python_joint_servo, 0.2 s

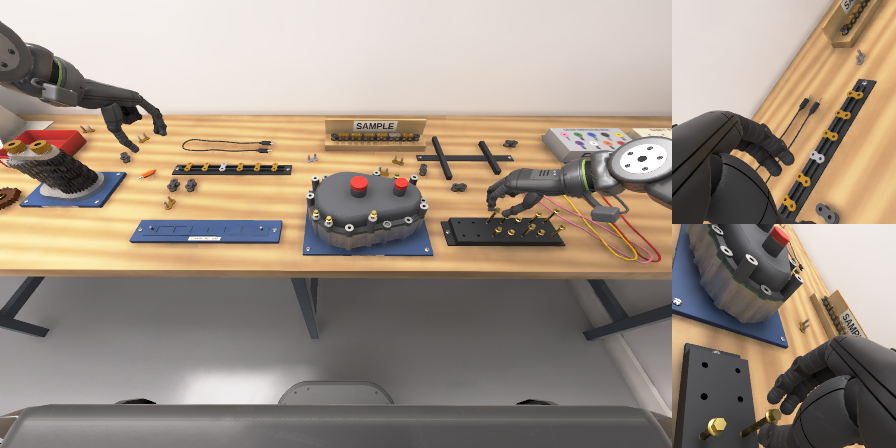R joints 110 84 -117 104 122 -49 -49, 471 -346 950, 7 10 -99, 58 80 12, 15, tips 12 25 105, 20 53 105, 5 54 105, -8 34 55, -18 32 50. L joints 111 73 -97 95 98 -65 0, 543 361 1071, 0 -1 -100, -92 39 0, 46, tips 13 -10 104, 20 -69 105, 5 -68 105, -8 -34 55, -18 -33 50. Torso joints 688. Base. Head 0 53. Camera 127 0 1350, 60 0 -80, 0 -100 0
right.servo_j([1.917, 1.472, -2.046, 1.808, 2.132, -0.851, -0.863])
right.gripper.move(0.015)
right.move_thumb(0.012, 0.025, 0.105)
right.move_index(0.020, 0.053, 0.105)
right.move_middle(0.005, 0.054, 0.105)
right.move_ring(-0.008, 0.034, 0.055)
right.move_little(-0.018, 0.032, 0.050)
left.servo_j([1.930, 1.268, -1.699, 1.658, 1.704, -1.127, -0.002])
left.gripper.move(0.046)
left.move_thumb(0.013, -0.010, 0.104)
left.move_index(0.020, -0.069, 0.105)
left.move_middle(0.005, -0.068, 0.105)
left.move_ring(-0.008, -0.034, 0.055)
left.move_little(-0.018, -0.033, 0.050)
torso.move(0.688)
base.move(0.000, 0.000, 0.000)
head.move(0.002, 0.921)

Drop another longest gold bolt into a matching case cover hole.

right.servo_j([1.913, 1.472, -2.047, 1.807, 2.133, -0.845, -0.867])
right.gripper.move(0.005)
right.move_thumb(0.012, 0.031, 0.105)
right.move_index(0.020, 0.049, 0.105)
right.move_middle(0.005, 0.049, 0.105)
left.move_thumb(0.012, -0.010, 0.104)
left.move_middle(0.005, -0.069, 0.105)
left.move_ring(-0.008, -0.033, 0.055)
left.move_little(-0.018, -0.032, 0.050)
